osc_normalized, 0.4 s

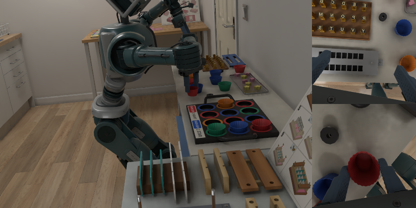R 300 -152 913, 0 0 -100, -71 -70 0, 49. L 336 299 1068, 37 -7 -93, -16 -99 1, 110. Base. Camera 174 -1610 1403, -3 94 -35, 100 -1 -10

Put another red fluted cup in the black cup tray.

[0.118, -0.332, 0.224, 0.000, 0.000, 0.000, 0.30, 0.000, 0.000, 0.000, 0.000, 0.000, 0.000, -1.00, 0.000, 0.000, 0.000]
